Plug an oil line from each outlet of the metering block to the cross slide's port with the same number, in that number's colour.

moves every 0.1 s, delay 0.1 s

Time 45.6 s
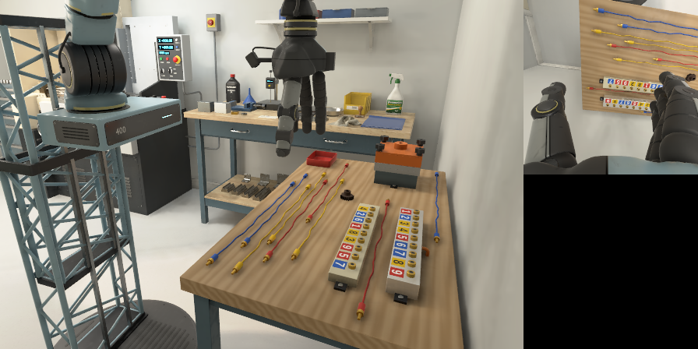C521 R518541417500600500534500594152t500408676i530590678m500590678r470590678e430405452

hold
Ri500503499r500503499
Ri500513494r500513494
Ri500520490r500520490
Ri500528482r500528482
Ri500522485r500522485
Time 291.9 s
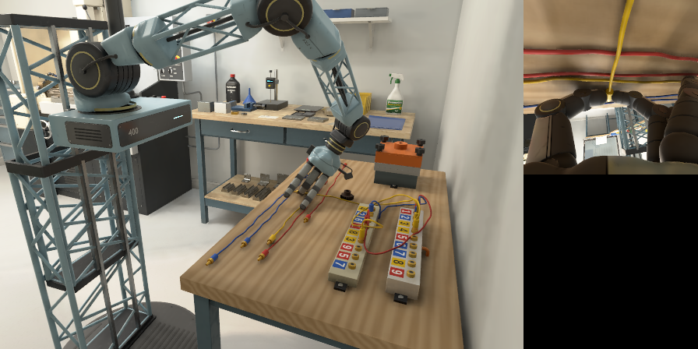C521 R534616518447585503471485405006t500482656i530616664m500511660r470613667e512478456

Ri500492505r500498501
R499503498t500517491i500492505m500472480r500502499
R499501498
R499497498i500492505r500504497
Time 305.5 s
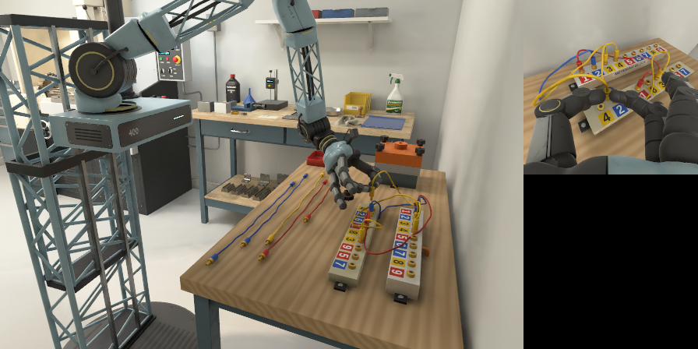C521 R576595476549546425417499445004t500480659i530593676m500507663r470594677e508458497

R504506506
R503507505500500499500
R502506504
R501505502500500499500
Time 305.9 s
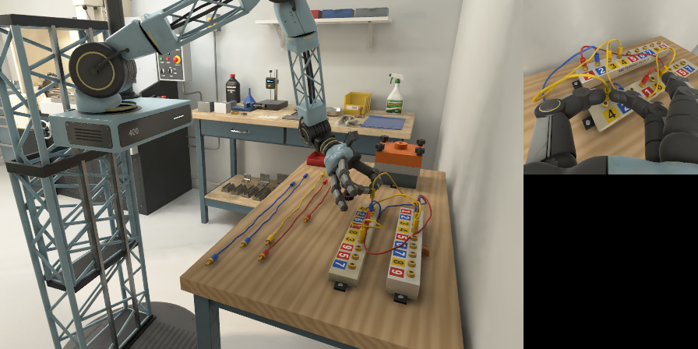C521 R578598478549545425417500445004t500480659i530593676m500507663r470594677e509461499

R501503501
hold
hold
hold
R500503499501500501500
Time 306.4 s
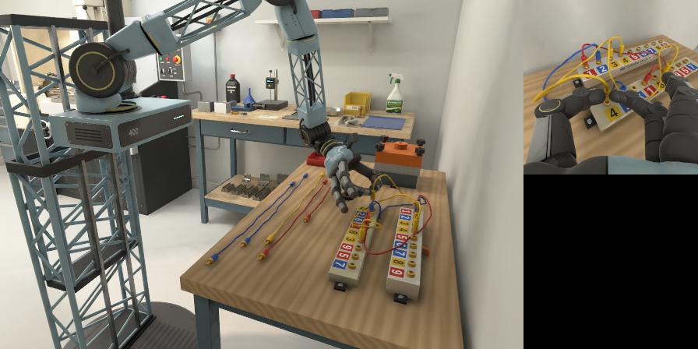C521 R578599478550544425417500445004t500480659i530593676m500507663r470594677e510462499

R500505499
R501506498
R501506498
R500505499501500500500
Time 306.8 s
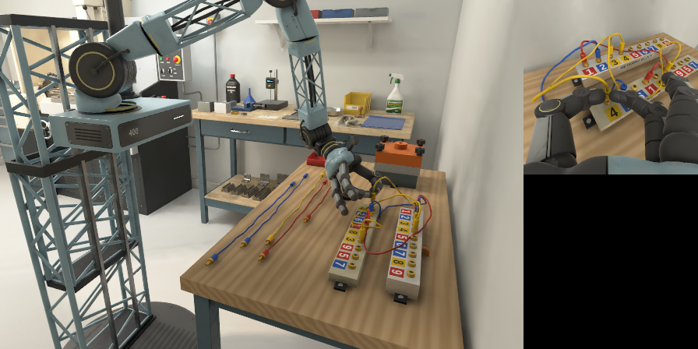C521 R578601478549545426417500445004t500480659i530593676m500507663r470594677e510463499

R500504500
hold
Rt500512493i500501500m500481487
Rm500482487
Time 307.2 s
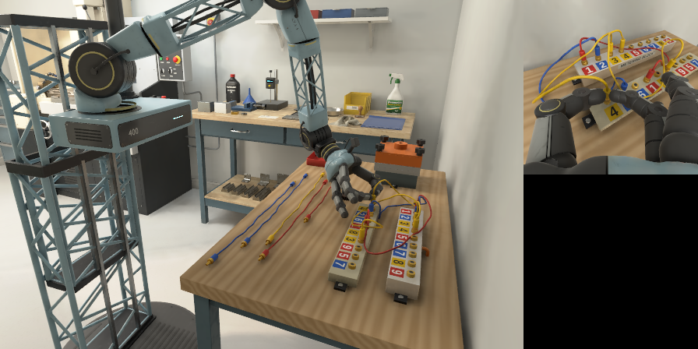C521 R578602478549546426417500445004t500480659i530594676m500507663r470594677e511464499

Rt500511494m500482488
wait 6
Rt500513493m500480486r500501500
Rt500515491m500477483
R500503500t500516490m500476482
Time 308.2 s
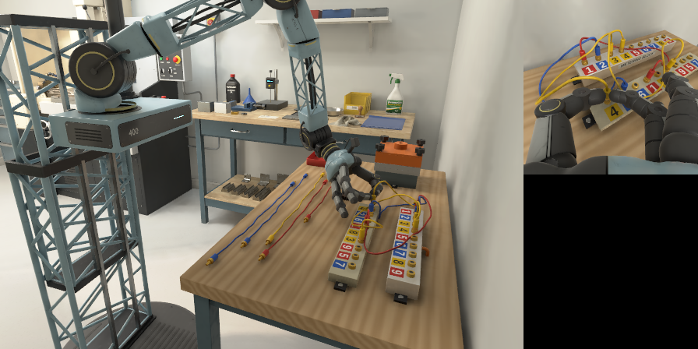C521 R578602478549546426417500445004t500480659i530594676m500507663r470595677e511464499

R500507500t500512493i500498501m500481487r500498500
R500507500t500513492i500499501m500479485r500499500
Rt500515490m500476482
Rt500517489i500501500m500473480
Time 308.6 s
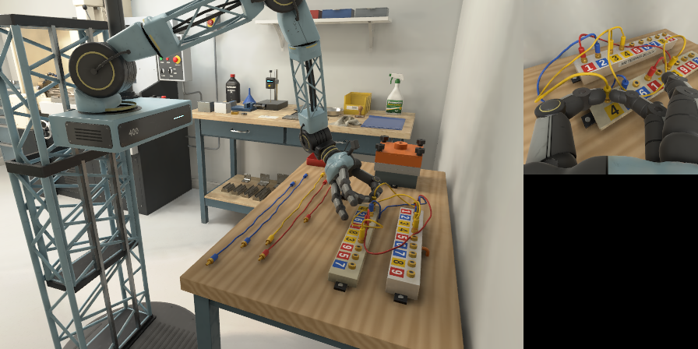C521 R578604478549546426417500445004t500480659i530594677m500507663r470594677e511466499

Rt500519488m500471477
Rt500517490m500474480
Rt500507496m500488493
R500500500t500499500i500499500m500499500
Rm500501500
Rt500499500
R502494498t500498500m500502500
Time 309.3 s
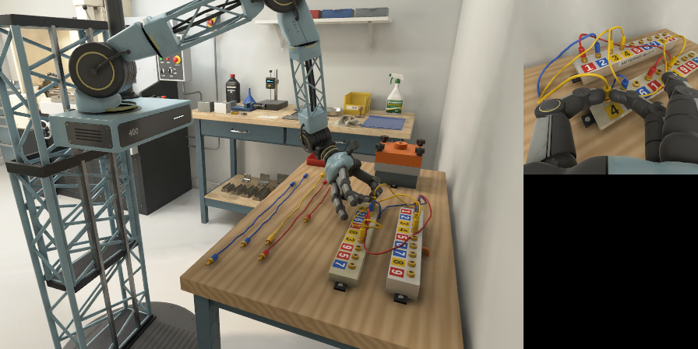C521 R578604478549546426417500445005t500479659i530593677m500507663r470594677e511466499

R504486496i500508497m500504499r500507497
R505485495t500496499i500517491m500509498r500516491
R505490495t500494499i500522487m500512498r500520488
R504495497i500520487m500510498r500519488
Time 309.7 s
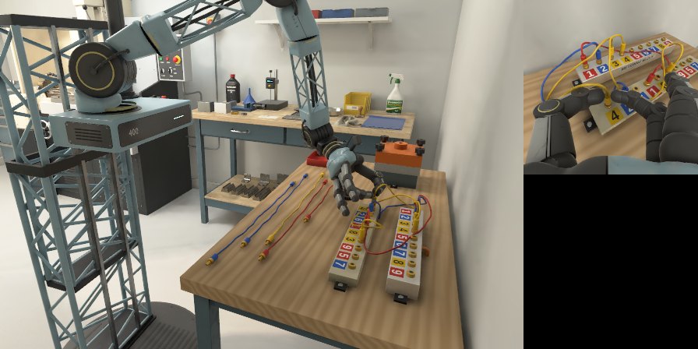C521 R580600476549546426417501445013t500477659i530604672m500513662r470604672e510462497

Rt500497499i500514489r500514490
Rt500500499i500509493m500502499r500510492
Rt500502500i500506495r500506495
Rt500503500r500504496
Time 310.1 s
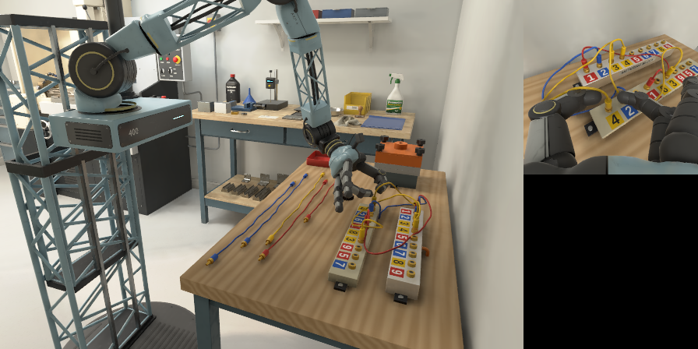C521 R581599476549546426417501445024t500474657i530622659m500521660r470621660e510461497

Rt500504500r500502498
Rm500497500r500501499
Rt500505500m500495500
hold
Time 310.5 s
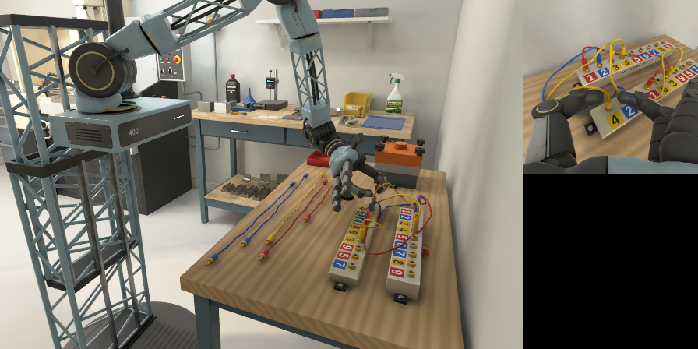C521 R581599476549546426417501445020t500477657i530625657m500520660r470624657e510461497

Rt500504500m500495500
Rt500503500m500495500
Rt500503500m500495500
Rt500504500m500495500
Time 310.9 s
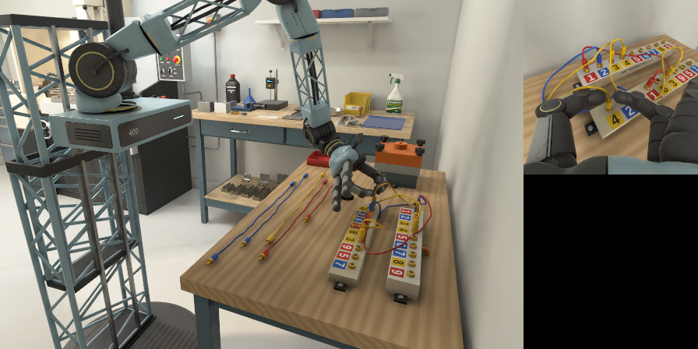C521 R581599476549546426417501445010t500481658i530625657m500514660r470624657e510461497

Rt500504500m500495500
Rt500504500m500495500
Rt500505500m500495500
Rt500505500m500495500
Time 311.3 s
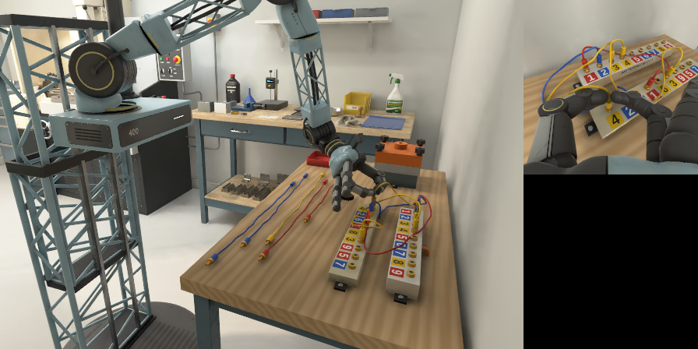C521 R581599476549546426417501445001t500484658i530625657m500509660r470624657e510461497

Rt500505499m500494499
Rt500503498m500495497
Rt500510493i500497503m500484489r500495504
Rt500516489i500493506m500475482r500493506
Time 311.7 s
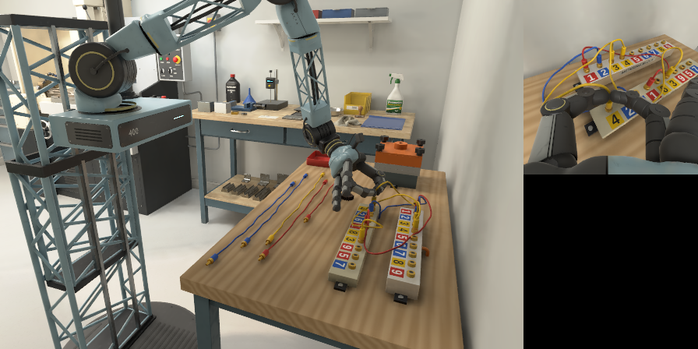C521 R581599476549546426417501445000t500486659i530625657m500507661r470624657e509461497

Rt500518487i500491508m500472478r500492506
R500501500i500492506m500474480r500492506
R500505500t500517489i500492506r500492506
R500509500i500493505r500492505
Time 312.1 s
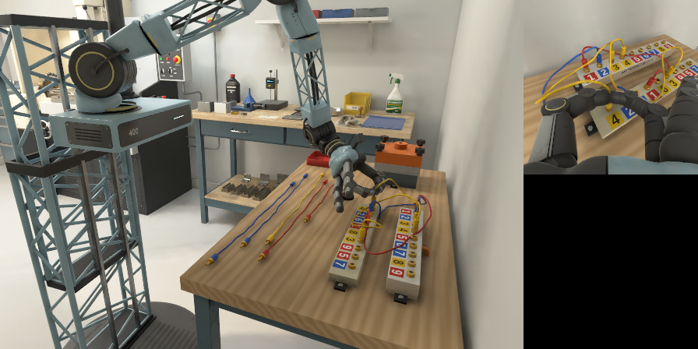C521 R581599476549546426417501445000t500488657i530616664m500505659r470616663e510462497

R499511500500499500500i500497502m500474481r500492505
R499513499r500492505
R499514499r500492505
R499515500r500492504
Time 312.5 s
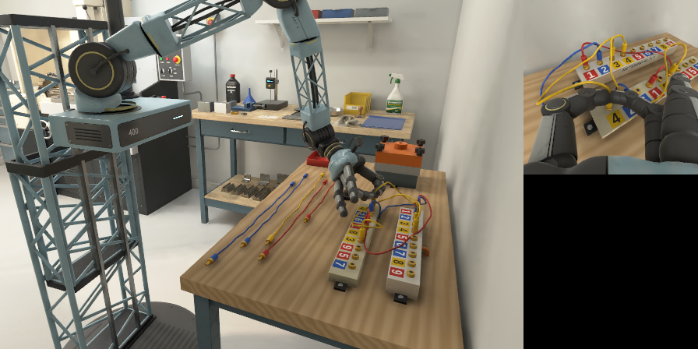C521 R581601476550546426417501444000t500488657i530606672m500505659r470607670e511464497

R499518500r500491504
R499520500r500493504
R498521500
R502502500500500500500m500474483
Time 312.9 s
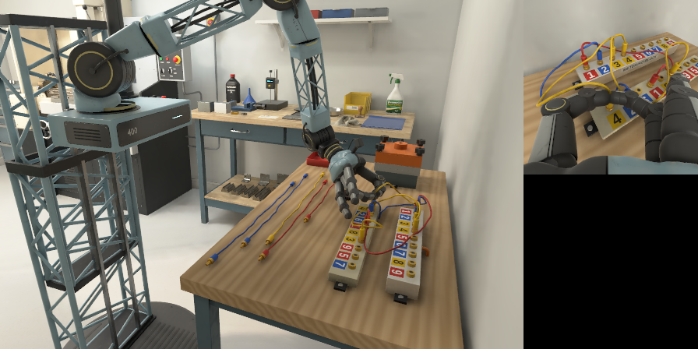C521 R581602476550545426417502444000t500489656i530605672m500505658r470597675e511465497

hold
Rm500474482r500499500
hold
hold
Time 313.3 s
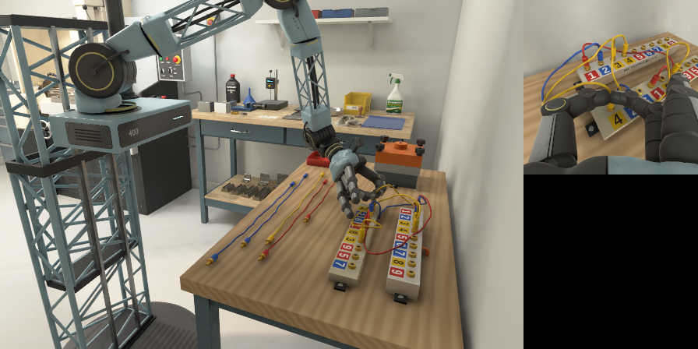C521 R582601476550545426417502445000t500489656i530605672m500505658r470594677e511464497

R500504499
R500502499
R500502499
R500502500
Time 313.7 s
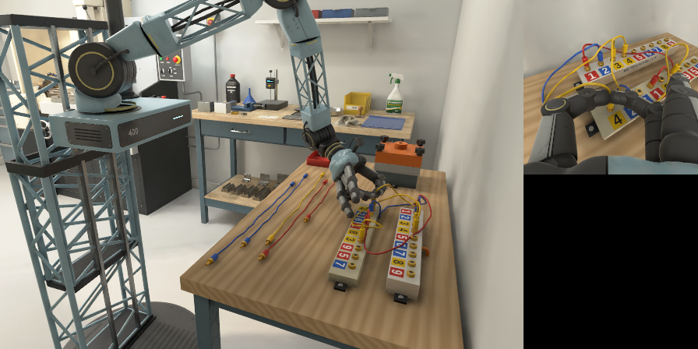C521 R582601476550545426417502444000t500489656i530605672m500505658r470594676e511464497

R499501500
R499500500
hold
hold
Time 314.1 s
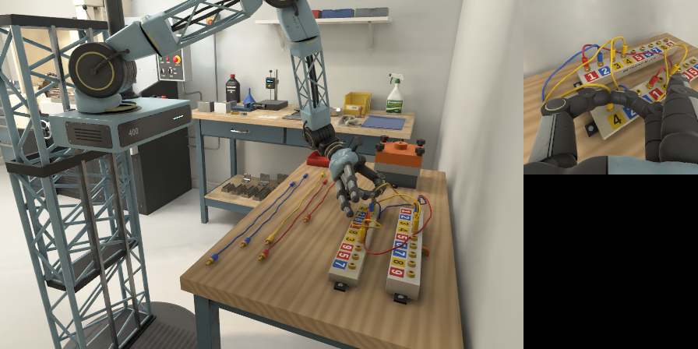C521 R581600476550545426417502444000t500488657i530605672m500505659r470594676e510463497

R500500500500500501500t500514491i500505496m500477484r500503499
R500499500500500502500t500504496i500510493m500492493r500514493
R499496502t500492501i500518487m500510500r500521487
R497493505500500499500t500487502i500516488m500516501r500524484
R495490507t500487502i500510492m500518502r500518487
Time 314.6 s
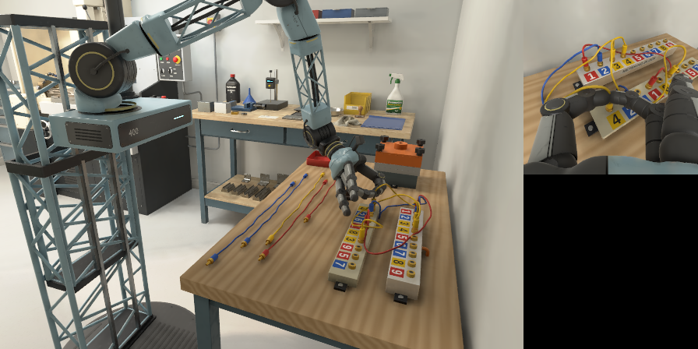C521 R581600476549546426417500444000t500487657i530611668m500507659r470606671e510462497

R494489508500500500500i500505496m500511501r500512491
R495489507t500497500i500504496m500504501r500505496
R495491507499500501500
R496492506i500503497m500499500
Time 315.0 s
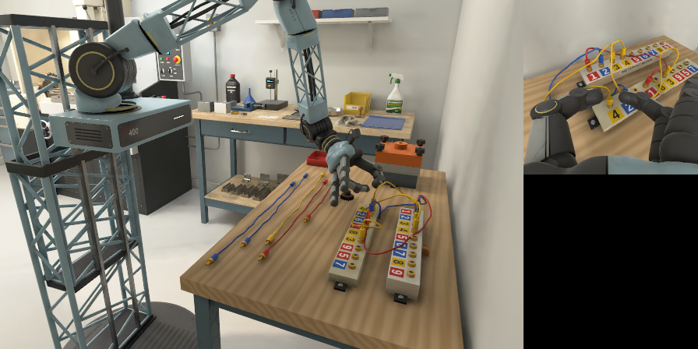C521 R579595480550546426417501444025t500475658i530622660m500523660r470625657e507458499

R497494504i500503497
hold
hold
R500500500i500503497
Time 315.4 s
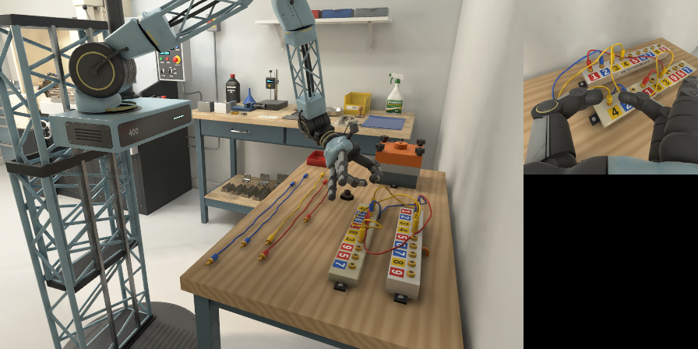C521 R578593481550546426417500444024t500476658i530620661m500522660r470625657e507456499

hold
Ri500503497
Ri500503497
Ri500503497
Ri500503497
R499499501i500503497
R497494504
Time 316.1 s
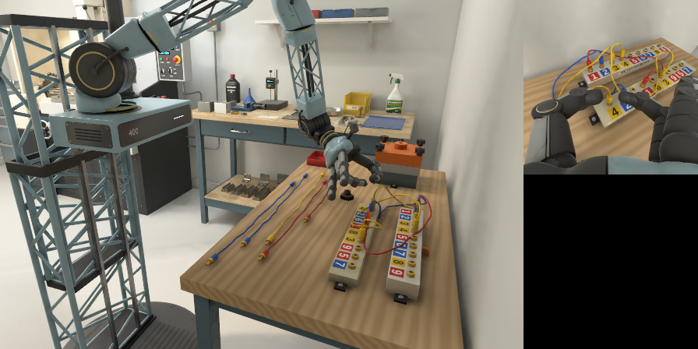C521 R578593481550546426417500444024t500476658i530616664m500522660r470625657e507456500

R494487508i500505496
R492481511501500501500
R492478512501499501500
R492479509503495503500i500505496
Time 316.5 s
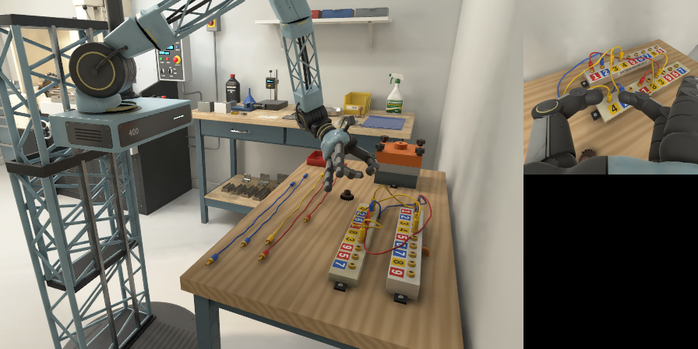C521 R575585486550547427417500444024t500476658i530620661m500522660r470625657e503450500

R493482506504491505500i500504496
R494483501506488506500
R493484500507487508500i500504496
R490486499507486509500
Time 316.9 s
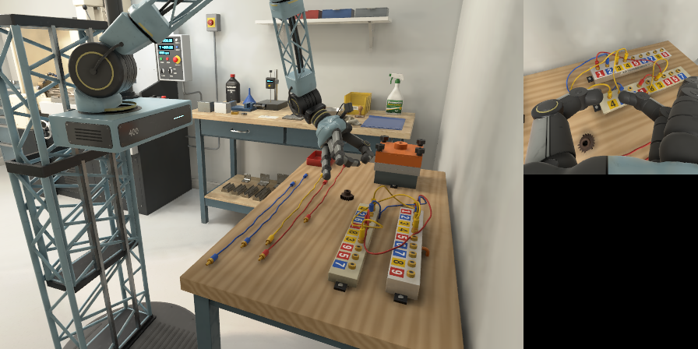C521 R572578488556557440428498431024t500476658i530621661m500522660r470625657e494436493

R487490497506485510500
R487496495506485510500
R487501494506485511500
R488502493505485511500
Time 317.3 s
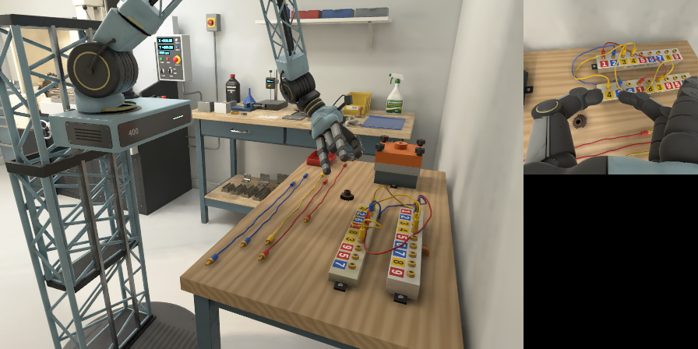C521 R566576486558570458446495416024t500476658i530621660m500522660r470625657e484425483

R489502493505485511500i500505496
R489502493504485512500
R489502493503485512500i500503497
R490502494502485512500
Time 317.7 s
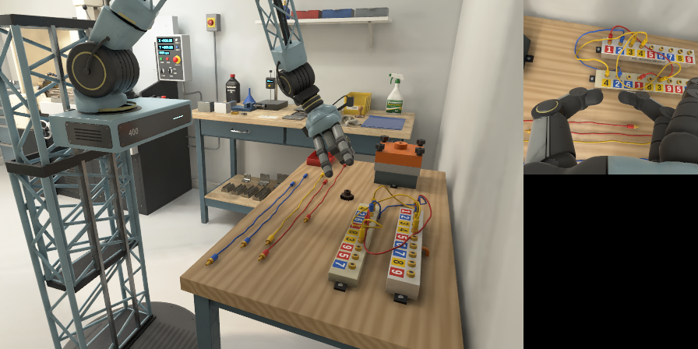C521 R561577484553581474468492406024t500476658i530625657m500522660r470625657e476419477

R490502493502486512500
R491502494501487510500
R492502496500489509500
R493502497500490509500e496495517
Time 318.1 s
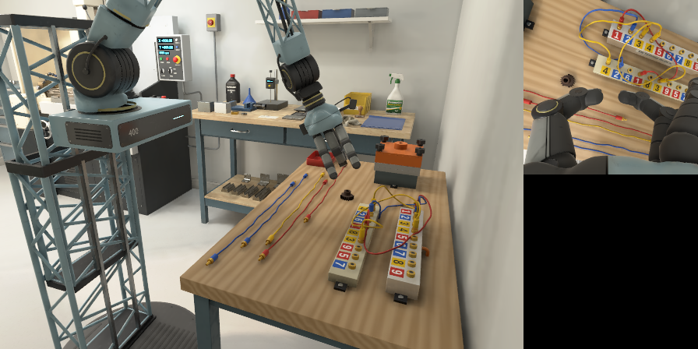C521 R558579482546588484486489402024t500476658i530625657m500522660r470625657e473417476

R495500497500491508500e497496508
R496500497499492506500e499499490
R495502496499493506500e500502477
R494503496499492507500
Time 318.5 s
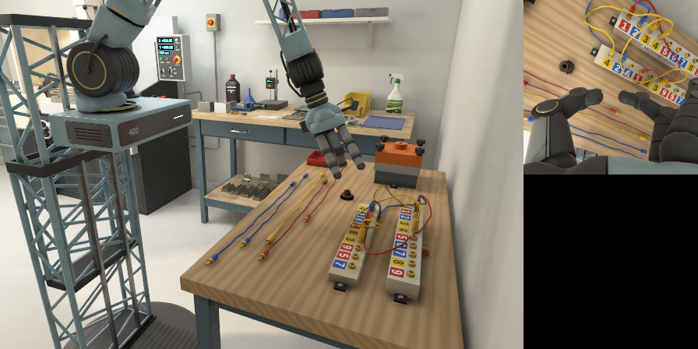C521 R555579480537592489501488401024t500476658i530625657m500522660r470625657e472416475

R493502497498490508500
R492502497498488509500
R492503496497487510500
R491504496496486511500
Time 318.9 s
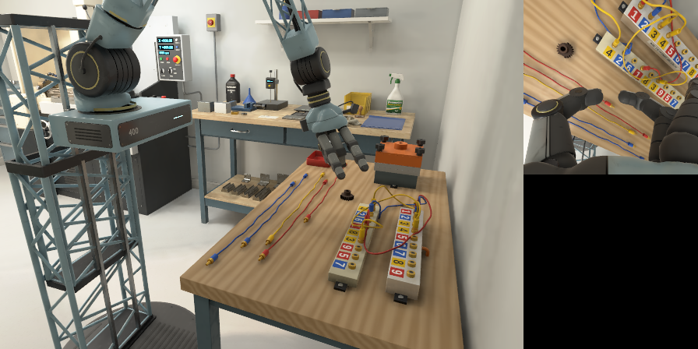C521 R552580479528595491517485403024t500476658i530625657m500522660r470625657e472418464

R491504496496485511500
R491504496495485511500
R491505496494485511500
R491506496493486510500
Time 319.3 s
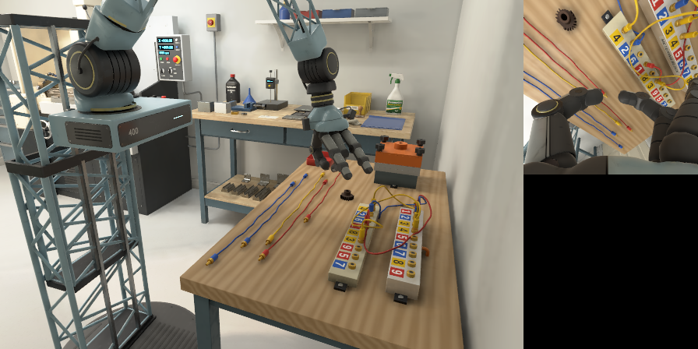C521 R547582477513598487543483411024t500476658i530625657m500522660r470625657e474424452

R491507496492486509500
R491507496492486509500
R491508497491486509500
R490510497490486508500
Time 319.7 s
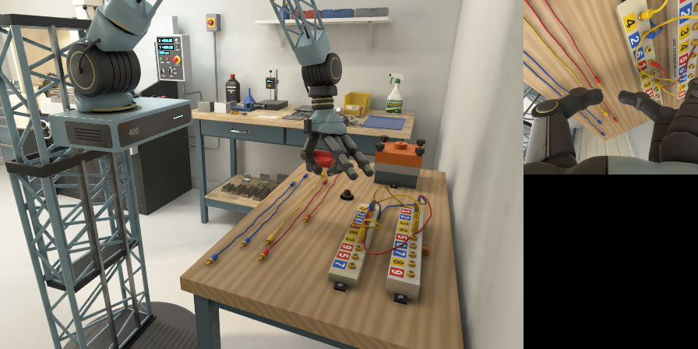C521 R544585475505598479561480423024t500476658i530625657m500522660r470625657e478427452

R490511497490485507500
R490511497490486507500e514508518
R491513497489486506500e516509521
R491515497488486505500
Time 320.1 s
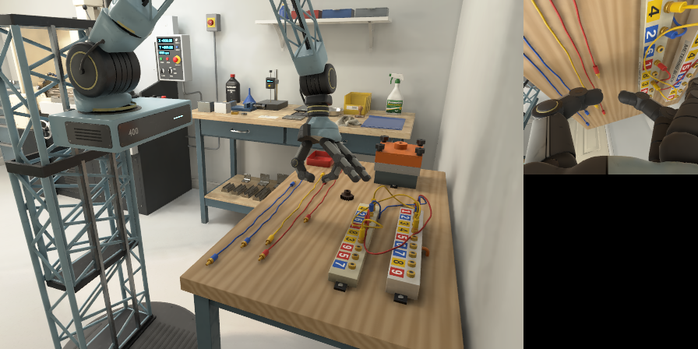C521 R539590474501594465578477442024t500476658i530625657m500522660r470625657e484430457

R491517498489487504500
R492518498490488503500
R494517498493491502500
R496515499496495501500
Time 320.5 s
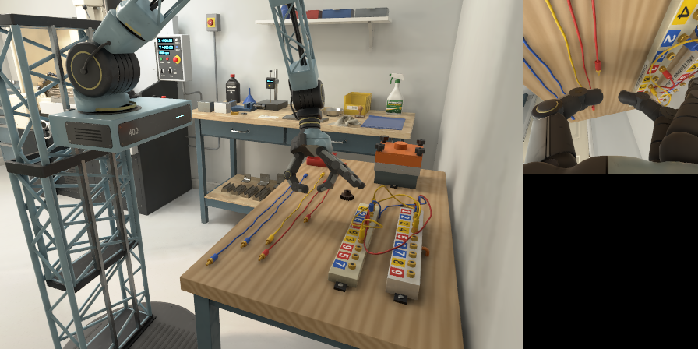C521 R536597472504587451589475461024t500476658i530625657m500522660r470625657e491436465

R498510499498498500500
R499504500
hold
hold
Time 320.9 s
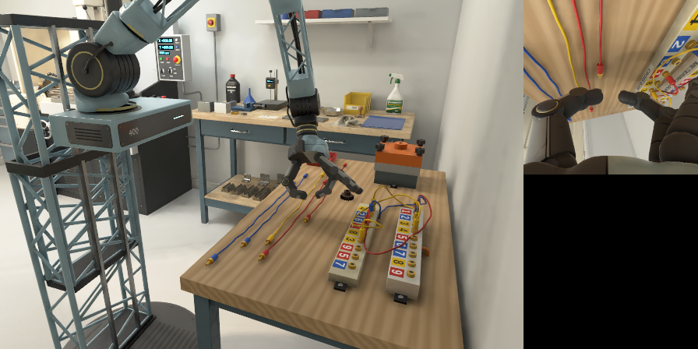C521 R535600472505586449590474465024t500476658i530625657m500522660r470625657e494439468

hold
R499506500499501500500
R499511500498502501500
R499515500497504501500
R499517499497505501500
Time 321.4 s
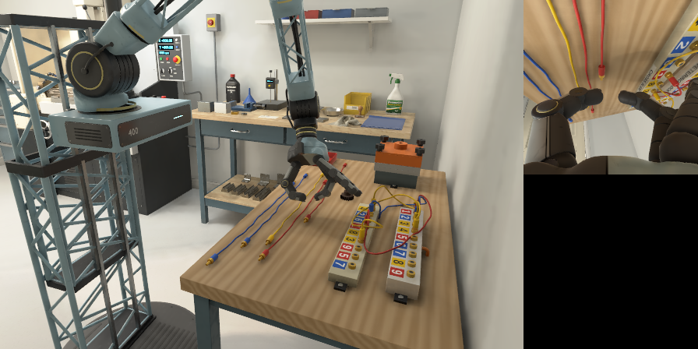C521 R535604472503585447589474463024t500476658i530625657m500522660r470625657e498443469

R499518499497504501500
R500517500497503501500
R499515500
R499514500
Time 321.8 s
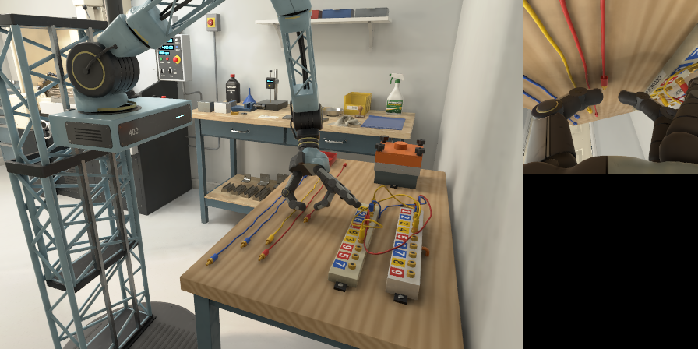C521 R535611472498583444587474459024t500476658i530625657m500522660r470625657e503451472

R500511500
R500509500
R500506500
R500506500t500499501
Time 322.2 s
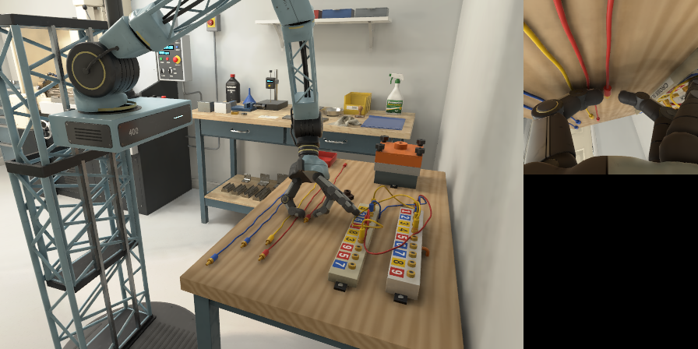C521 R534615472498583444588474459023t500476657i530625657m500522660r470625657e505453472

R501506500t500498501
hold
Rt500497502
hold
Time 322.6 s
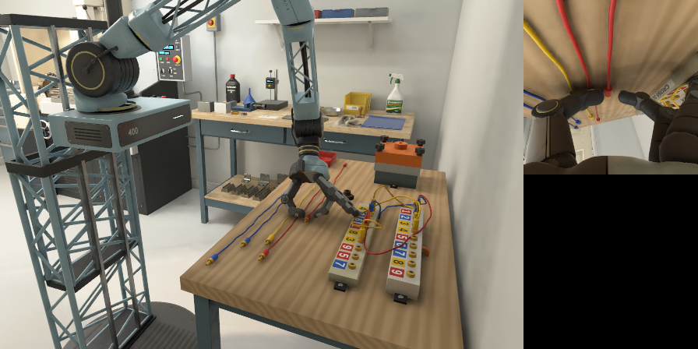C521 R534615472497583445588476459022t500477657i530625656m500522660r470625657e505454471

Rt500500502m500498500
Rt500504501m500495500
Rm500495500
Rt500504501m500495500
Rt500504501i500499501m500495500
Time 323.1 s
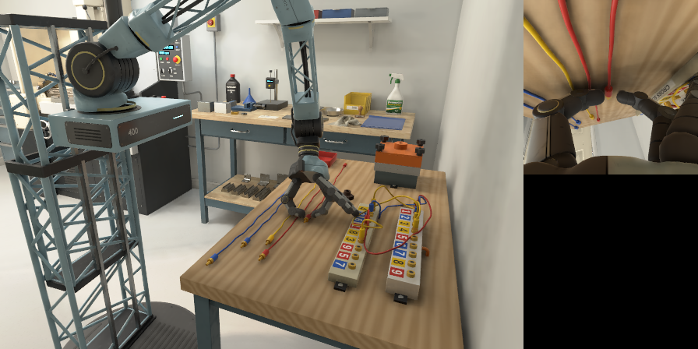C521 R534615472497583445588476459016t500479657i530626656m500518660r470625657e505454471

Rm500495500
Rt500504501m500495500
Rt500504501m500495500
Rt500505500m500495500
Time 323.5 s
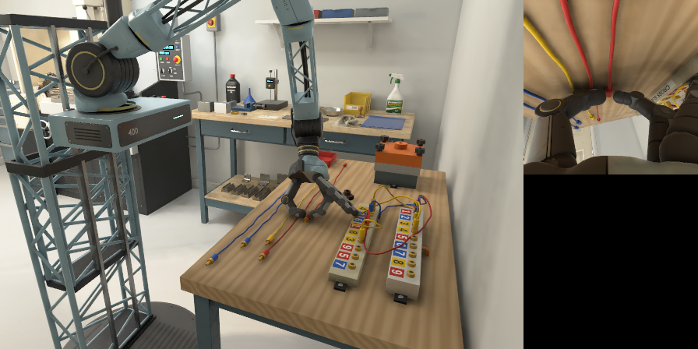C521 R534615472497583445588476459009t500481658i530625656m500513660r470625657e505454471

Rt500505500m500495500
Rt500503498m500495497r500499500
Rt500510494i500493506m500483489r500495504
Rt500516490m500474481r500493506
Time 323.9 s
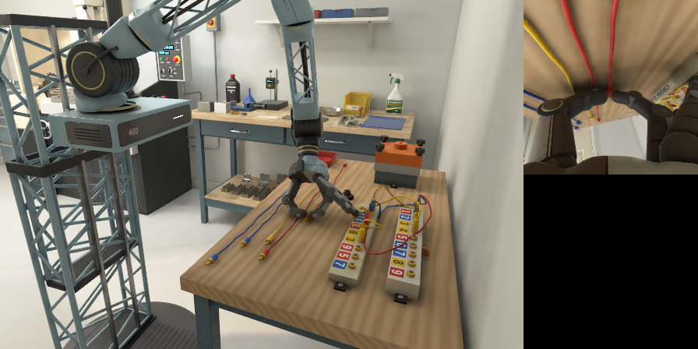C521 R534615472498583444588475459005t500483658i530625656m500511661r470623658e505454471

Rt500519489i500493506m500471479r500492506
Ri500493506r500492506
Ri500493506r500492506
Ri500492506m500471478r500492505
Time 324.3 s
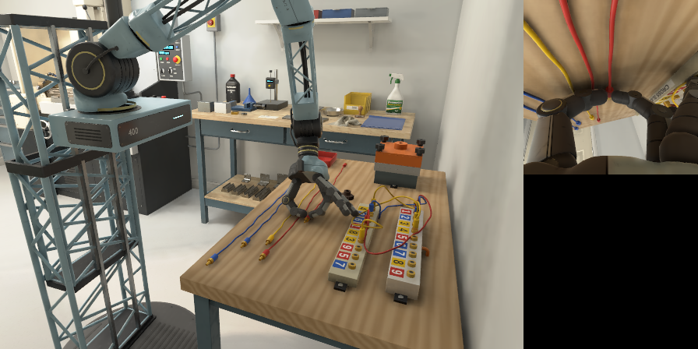C521 R534615472499583444588474459005t500483658i530623659m500511661r470614665e505454472

Rr500492505
Ri500492506m500470478r500492505
Rt500519488r500492505
R501501499r500492505
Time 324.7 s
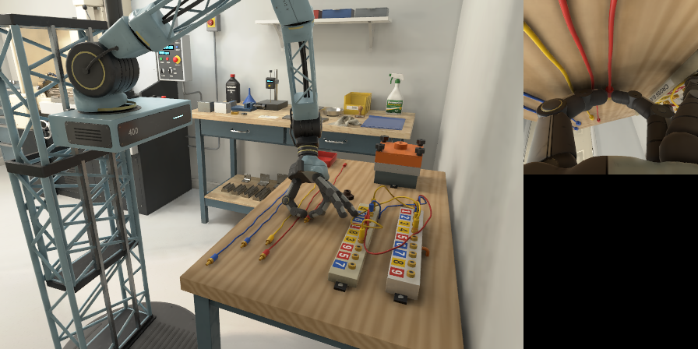C521 R534615472499583444587474459005t500483658i530622659m500511661r470606670e505454472

R501498499r500492504
R500494499t500520488i500492506
R499490499
R499486499i500492506r500497501
